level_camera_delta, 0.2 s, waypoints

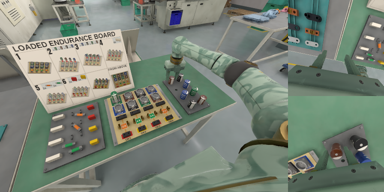R 180 451 538, 0 100 0, 98 0 20, 49. L -534 330 70, 0 100 0, 92 0 40, 58. Base. Head -23 50. Camera 494, 0 76 65, 100 0 0

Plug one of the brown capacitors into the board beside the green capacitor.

R501510499500500500500 L500500500 B500500500 E500500
